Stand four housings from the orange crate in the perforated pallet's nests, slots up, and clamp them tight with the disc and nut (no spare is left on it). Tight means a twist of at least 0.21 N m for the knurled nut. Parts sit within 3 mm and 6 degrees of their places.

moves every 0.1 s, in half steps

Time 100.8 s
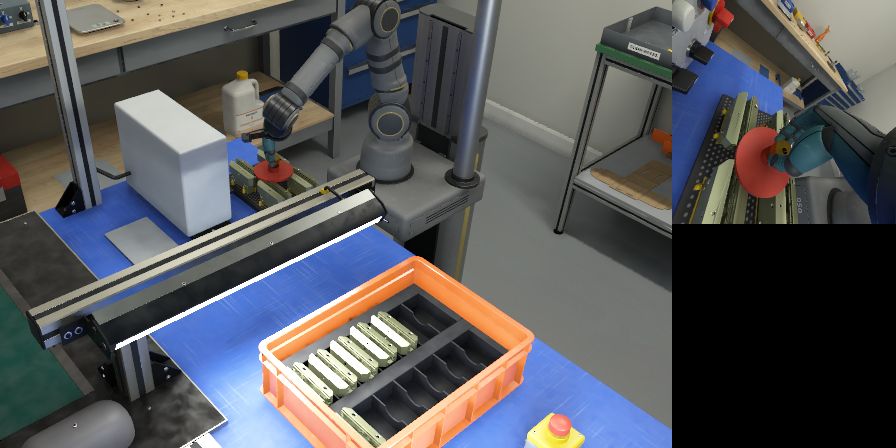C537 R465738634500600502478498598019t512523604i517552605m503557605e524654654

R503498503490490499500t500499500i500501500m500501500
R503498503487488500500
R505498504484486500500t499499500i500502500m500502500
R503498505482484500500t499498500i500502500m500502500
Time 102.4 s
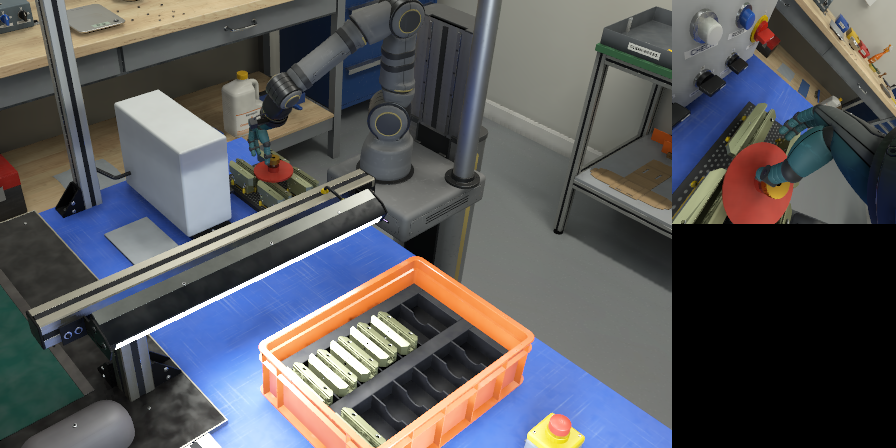C537 R458739640504599484445515582054t517504604i518570605m504571605e537653654

R497500531500470500500t497510500
R511500525500470500500t494508500
R521502515500470500500t492504500
R527502502500470500500t493500500
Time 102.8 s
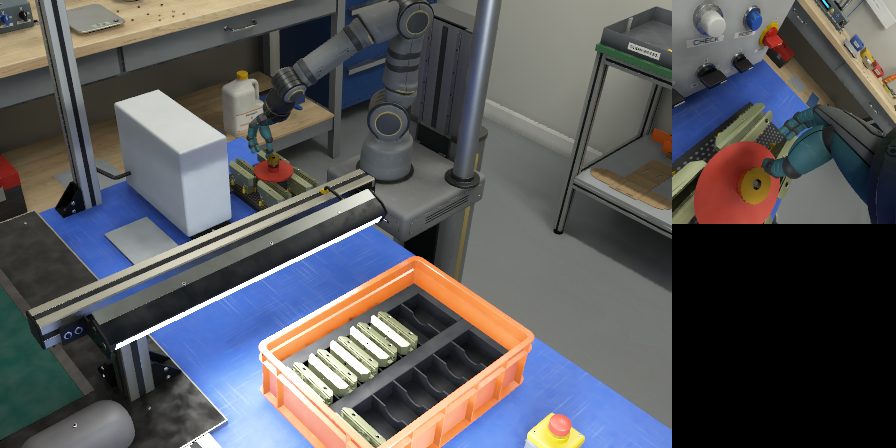C537 R460739644506599485432516571042t514516604i518570605m504571605e543653655

R526502488500470500500t494497500
R522500474500470500500t496494500
R510500466500470500500t500494500
R499500460501470498500t502492500
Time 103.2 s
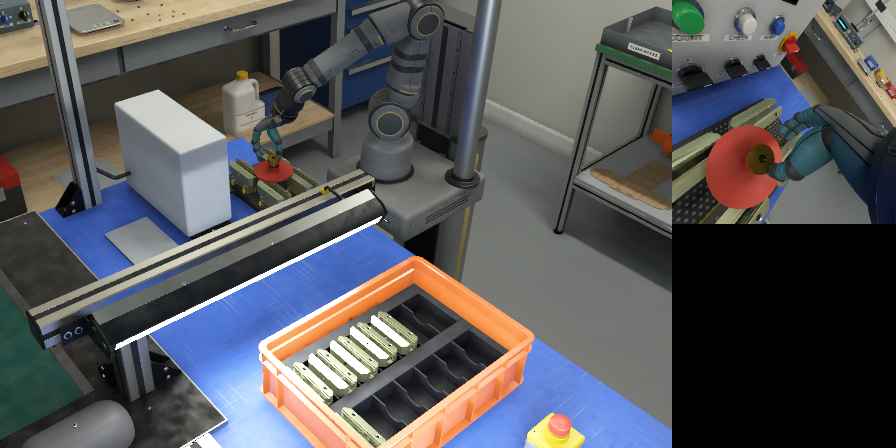C537 R463739641509599486420515558045t507513604i518570605m504571605e548654655

R487500460500470500500t504492501
R475500461500472500500t507493501
R465500470500472500500t510497501
R460500482500472500500t511502501
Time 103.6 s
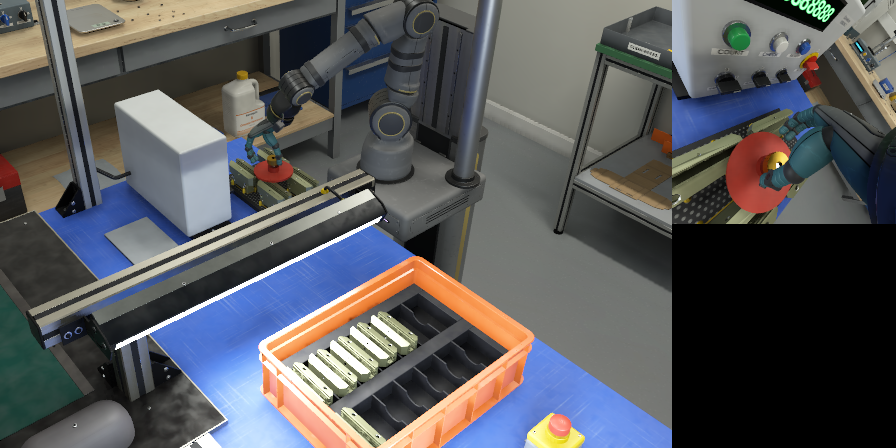C537 R460739635511599489411515543058t511500604i518570605m504571605e545653656

R459500497500470500500t508506501
R464500509500472500500t504508500
R475500518500472500500t501510500
R487500525500472500500t498509500
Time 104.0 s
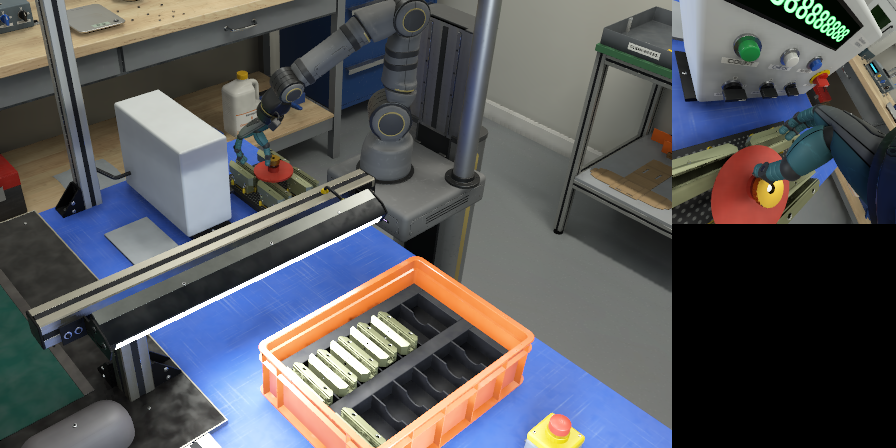C537 R455739636513599491405515528052t521506604i518570605m504571605e541653656

R502500525500470500500t496508500
R515500523500470500500t494504500
R525502513500470500500t492500500
R533504501500470500500t490495500
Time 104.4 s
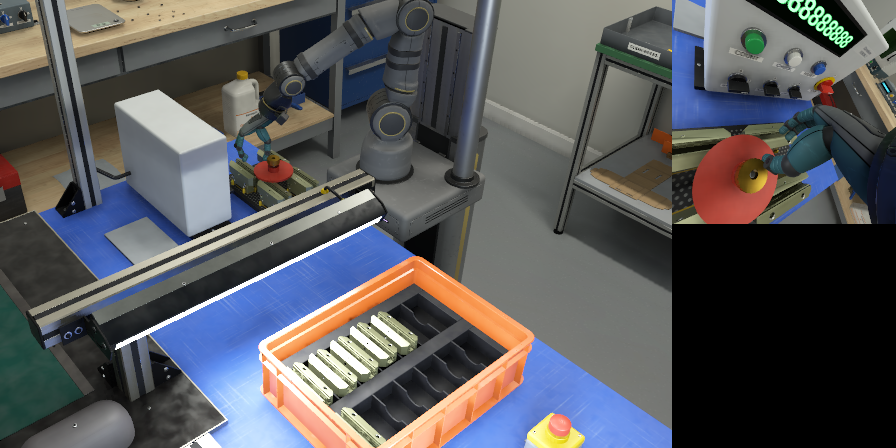C537 R457739639514599493402515511039t516519604i518570605m504571605e544653658

R533504486500470500500t491490500
R530502473500470500500t494487501
R521502463501470498500t499487501
R508500457501470498500t504489501
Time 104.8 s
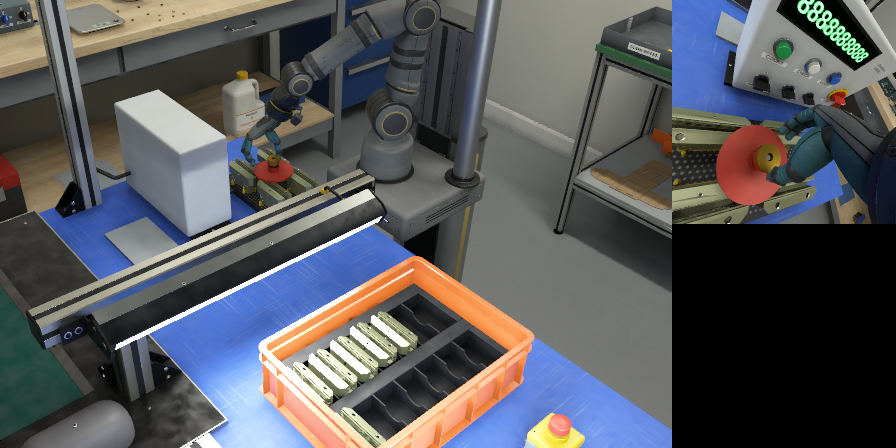C537 R462739635515599496401515493051t504507604i518570605m504571605e547654660

R495502456501470498500t507493500
R481500461500472500500t509497501
R472500471498472499500t509502501
R466500482498472499500t507506501
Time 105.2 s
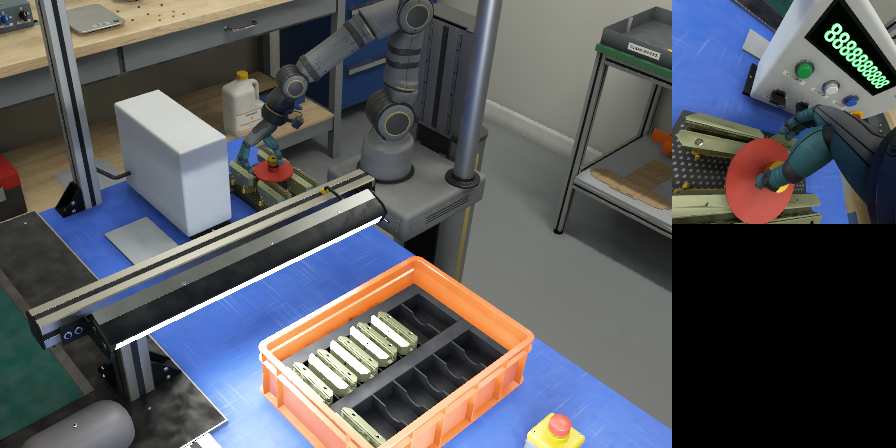C537 R459739629516599499404515476060t514498604i518570605m504571605e543653661

R467500496498470499500t504509500
R469500506499472502500t500512500
R478500510499480502500t496512500
Rt491510500
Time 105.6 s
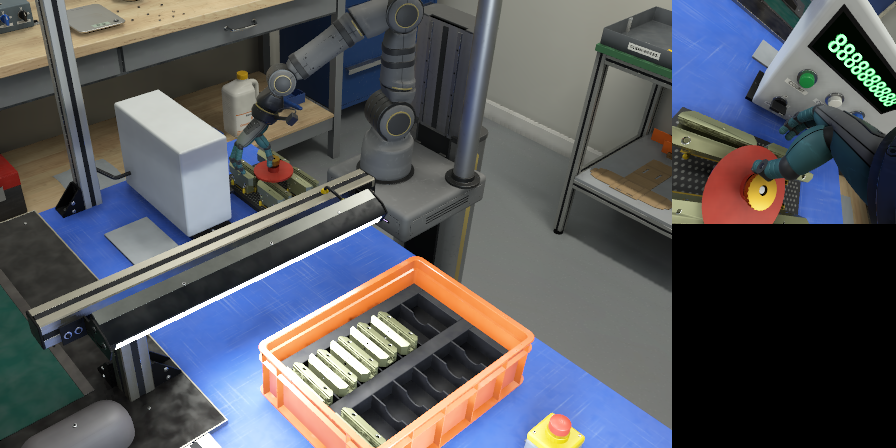C537 R455739629516599501408515463049t523509604i518570605m504571605e537653660

Rt489507500
Rt491502500
Rt494500500
Rt495498500
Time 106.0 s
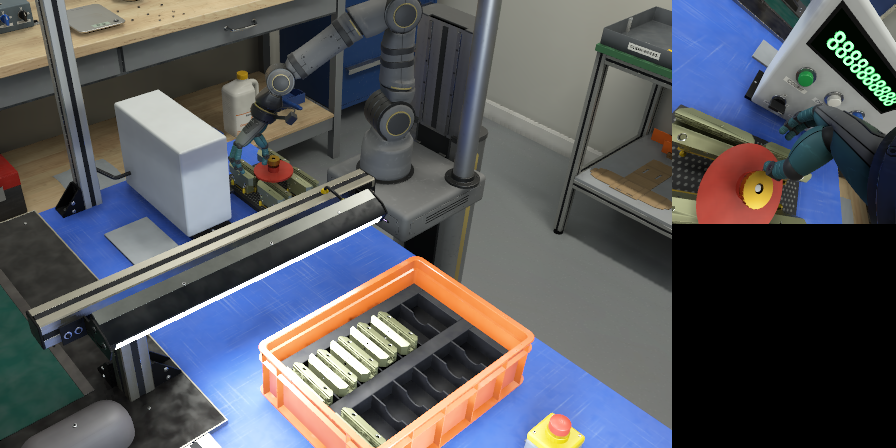C537 R455739630516599501409515462045t511513604i518570605m504571605e537653660

Rt497497500
R500500506500494500500t498496501
R501500514500484500500t499495501
R506500521501476498500t500494500
R516500521501472498500t500493500
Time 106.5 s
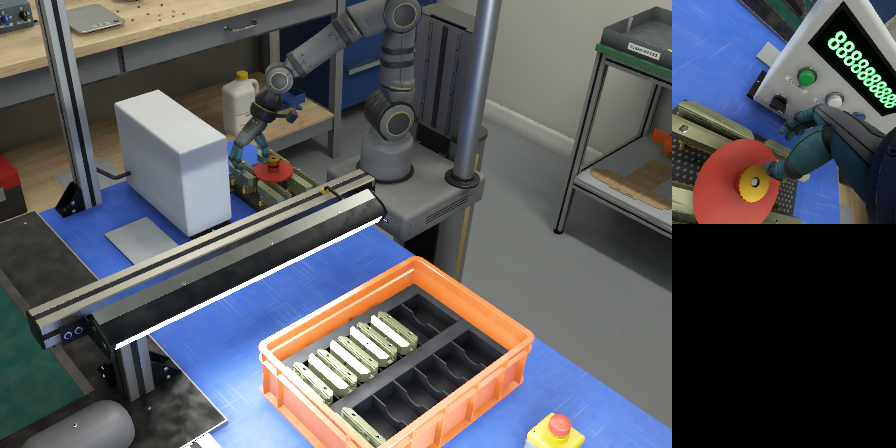C537 R455739632516599502412515456045t511513605i518570605m504571605e537653661

R526500516500472500500t500492500
R536500507500470500500t501491500
R539500494500470500500t503491500
R537500481500470500500
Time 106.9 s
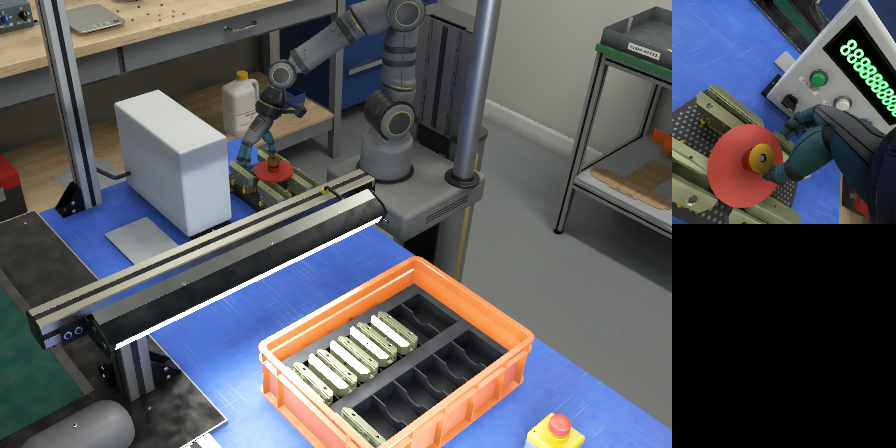C537 R460739634515599505421515441051t508507604i518570605m504571605e540653663

R529500469500472500500t506496500
R519502461500472500500t507499500
R505500460501472498500t507502500
R492500462498472499500t505505500
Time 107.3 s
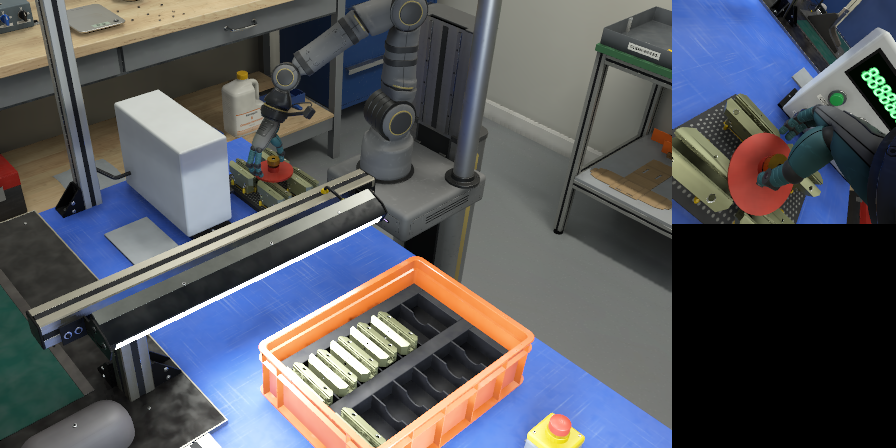C537 R464740628514599508432515428058t513500604i518570605m504571605e540653664

R480500470498470499500t503507500
R474500481500470500500t500508500
R471500494500470500500t497508500
R472500508500472500500t495508500
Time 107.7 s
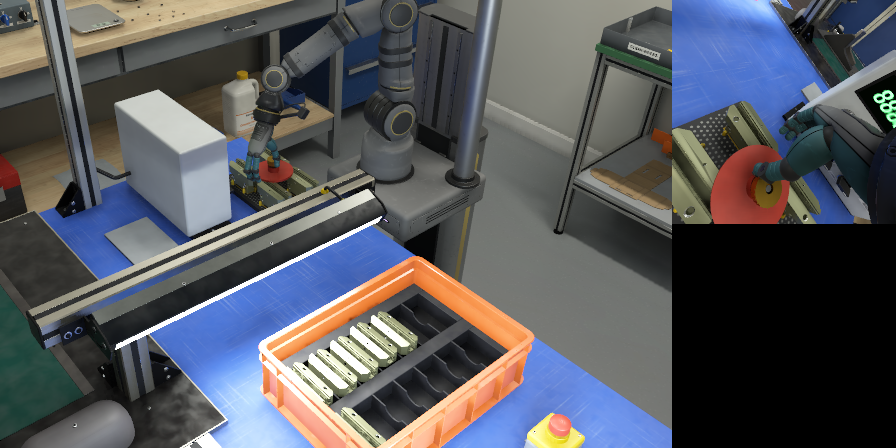C537 R462740624513599510445516418052t521506604i518570605m504571605e534653660

R479500519500470500500
R490502528500470500500t491501500
R504502532500470500500t490496501
R518502531500470500500t491493501
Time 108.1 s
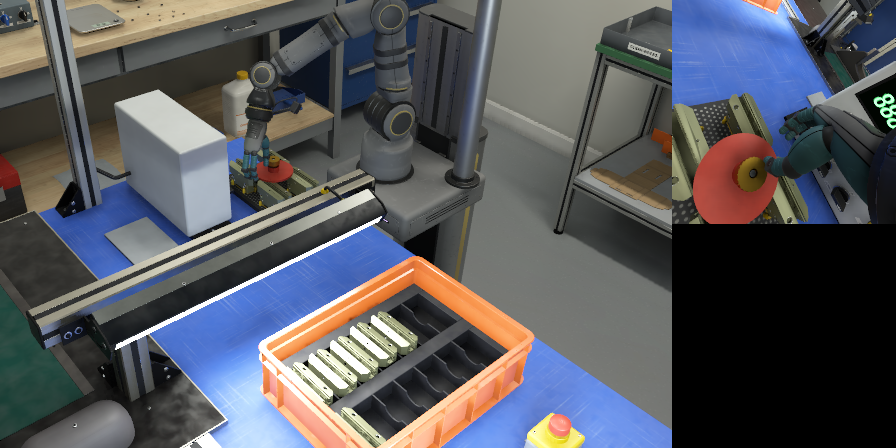C537 R459739627511599512460516410040t513517604i518570605m504571605e530653659

R531502526500470500500t494490501
R540502515500470500500t499490500
R541502501500472500500t502490500
R540500487498472499500t506493500
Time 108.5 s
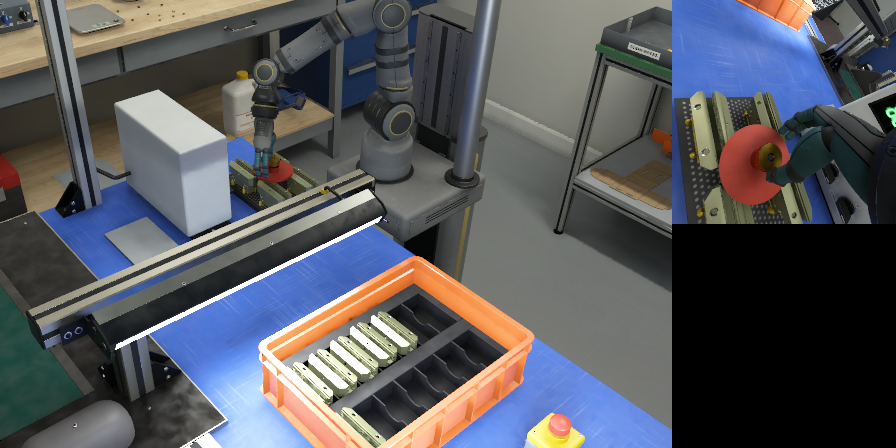C537 R464740630508599514477515404051t504507604i518570605m504571605e532653660

R533500476500472497500t508497501
R523500467501472498500t509501501
R503500456501472498500t508505501
R479500444500470500500t505509501
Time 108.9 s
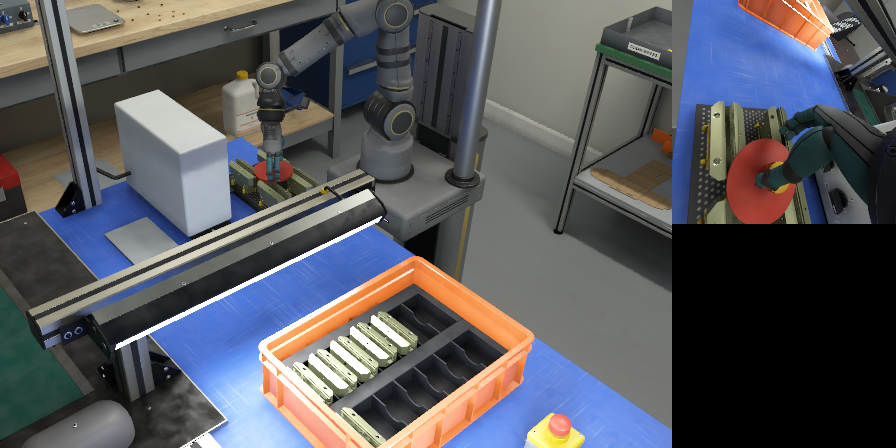C537 R469740626506599515494516401060t515498604i518570605m504571605e532653660

R457500461500470500500t501511500
R441500505500470500500t496512500
R457498555500470500500t493508500
R505492585500470500500t493502500
